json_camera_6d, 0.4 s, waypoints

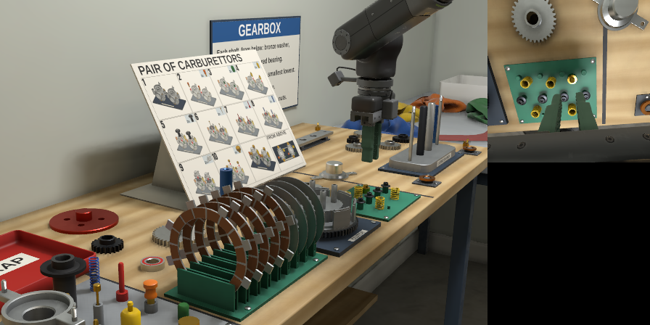R 252 -16 1288, -1 97 25, 55 -21 81, 19. Base. Camera 394, 1 -97 -26
{"arm": {"position": [0.252, -0.016, 1.288], "rotation": [-0.833, -0.149, 0.532, 0.552, -0.205, 0.808], "gripper": 0.019}, "base": [0.000, 0.000, 0.000]}

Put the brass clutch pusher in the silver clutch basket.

{"arm": {"position": [0.249, -0.002, 1.301], "rotation": [-0.833, -0.149, 0.532, 0.552, -0.205, 0.808], "gripper": 0.019}, "base": [0.000, 0.000, 0.000]}
